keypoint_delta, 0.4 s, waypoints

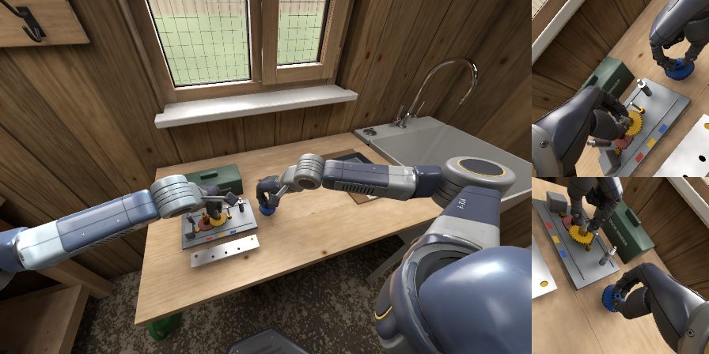R 7 507 395, -1 100 0, -76 -1 65, 8, tips 15 35 124, 24 58 125, 5 57 124, -10 43 56, -22 42 51. L -158 482 346, 0 100 0, -3 0 -100, 7, tips 15 -34 125, 24 -56 126, 6 -54 126, -10 -40 67, -22 -39 60. Base. Head -18 43. Camera 545, 0 69 72, 100 0 0

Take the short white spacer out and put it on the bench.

R500501500494501504506501494t502511497i499492498m500496498r500499500l500500500 L499499500501499506500499494t501488497i498506498m500501498r500500495l502500496
